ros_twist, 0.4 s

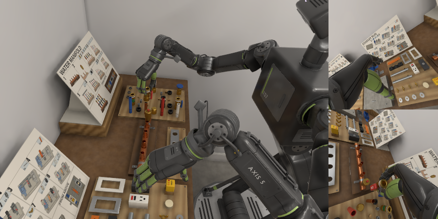R 540 -254 994, 0 -1 -100, 75 66 -1, 20, tips 15 30 125, 24 64 125, 7 65 125, -10 43 56, -22 42 51. L 519 298 1113, 0 0 -100, -100 0 0, 96, tips 15 12 123, 21 -106 124, 4 -106 125, -13 -107 122, -28 -104 102. Base. Camera 584 650 1635, -11 -76 -64, -99 8 8

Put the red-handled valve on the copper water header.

right_twist: {linear: {x: 0.021, y: 0.233, z: 0.001}, angular: {x: 0.00, y: 0.00, z: 0.00}}
right_gripper: {position: 0.005}
right_thumb: {thumb_x: 0.000, thumb_y: 0.000, thumb_z: 0.000}
right_index: {index_x: 0.000, index_y: 0.000, index_z: 0.000}
right_middle: {middle_x: 0.000, middle_y: 0.000, middle_z: 0.000}
right_ring: {ring_x: 0.000, ring_y: 0.000, ring_z: 0.000}
right_little: {little_x: 0.000, little_y: 0.000, little_z: 0.000}
left_twist: {linear: {x: 0.000, y: 0.001, z: 0.000}, angular: {x: 0.00, y: 0.00, z: 0.00}}
left_gripper: {position: 0.096}
left_thumb: {thumb_x: 0.000, thumb_y: 0.000, thumb_z: 0.000}
left_index: {index_x: 0.000, index_y: 0.000, index_z: 0.000}
left_middle: {middle_x: 0.000, middle_y: 0.000, middle_z: 0.000}
left_ring: {ring_x: 0.000, ring_y: 0.000, ring_z: 0.000}
left_little: {little_x: 0.000, little_y: 0.000, little_z: 0.000}
cmd_vel: {linear: {x: 0.000, y: 0.000}, angular: {z: 0.000}}
